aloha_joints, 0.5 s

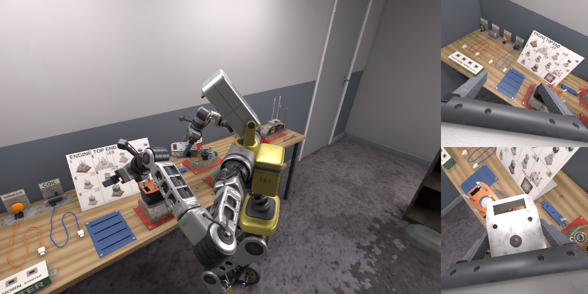R joints 82 42 -56 134 -101 99 56, 377 -98 307, 44 24 -87, 49 -87 0, 98. L joints 68 101 -34 128 -85 62 24, 404 347 422, 80 -17 -58, -21 -98 0, 110. Torso joints 393. Base. Camera -94 888 893, 24 -85 -47, -96 -29 4
[1.185, 1.767, -0.592, 2.240, -1.475, 1.088, 0.416, 1.00, 1.425, 0.731, -0.982, 2.334, -1.770, 1.736, 0.981, 0.89, 0.393, 0.000, 0.000, 0.000]

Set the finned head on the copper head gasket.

[1.186, 1.770, -0.593, 2.241, -1.472, 1.084, 0.415, 1.00, 1.432, 0.372, -1.100, 2.110, -1.834, 1.608, 0.730, 0.80, 0.394, 0.000, 0.000, 0.000]
